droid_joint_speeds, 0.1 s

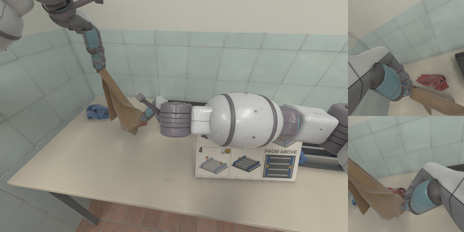R joints 104 29 -88 126 25 -73 134, 634 172 222, 19 70 -69, 97 -23 3, 0, tips 19 49 154, 25 67 156, 5 62 154. L joints 119 63 -67 117 67 -100 65, 676 322 419, 3 1 -100, -95 -32 -3, 0, tips 21 -46 154, 30 -65 155, 6 -61 155. Torso joints 461. Base. Head 6 40. Camera 210 8 589, 76 7 -64, 10 -100 0

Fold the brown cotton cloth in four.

[0.29, 0.03, 0.01, 0.08, 0.54, -0.25, -0.39, 1.00, 0.000, 0.000, 0.000, 0.000, 0.000, 0.000, 0.000, 0.000, 0.000, -0.13, 0.23, 0.04, 0.16, 0.08, 0.25, -0.21, 1.00, 0.000, 0.000, 0.000, 0.000, 0.000, 0.000, 0.000, 0.000, 0.000, 0.000, 0.000, 0.000, 0.00, 0.00, 0.00]
